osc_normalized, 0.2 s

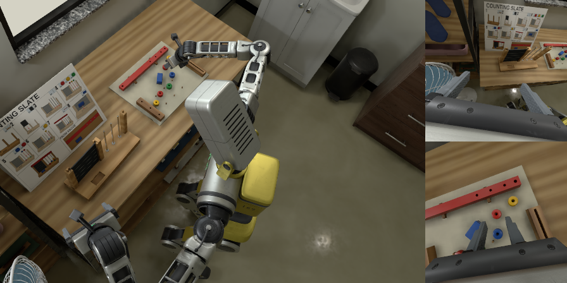R 396 -545 877, 40 -21 -89, -46 -89 0, 40. L 397 302 1186, 52 -37 -77, -58 -81 0, 110. Base. Camera 177 506 2232, -5 -47 -88, -95 -25 18

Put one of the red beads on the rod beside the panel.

[0.011, -0.008, -0.031, 0.000, 0.000, 0.000, 0.27, 0.000, 0.000, 0.000, 0.000, 0.000, 0.000, -1.00, 0.000, 0.000, 0.000]
